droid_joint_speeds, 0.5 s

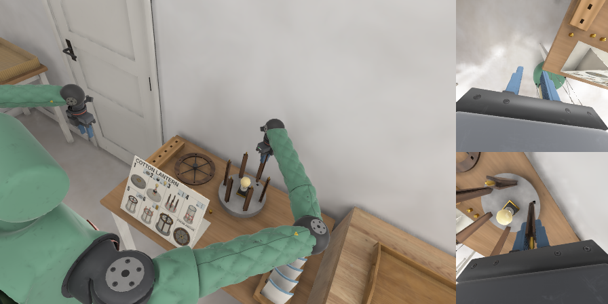R joints 78 42 -81 83 81 -90 -23, 904 -287 1016, 0 0 -100, 89 -46 0, 15. L joints 97 89 -100 134 -92 87 49, 504 455 1081, 0 0 -100, 7 -100 0, 36. Torso joints 767. Base. Camera 2 -463 1981, 63 26 -73, 49 -86 11

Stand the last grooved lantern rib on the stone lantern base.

[-0.04, 0.00, 0.00, -0.02, -0.03, 0.04, -0.05, 1.00, 0.00, 0.00, 0.00, 0.00, 0.00, 0.00, 0.00, 0.67, 0.000, 0.000, 0.000, 0.000]
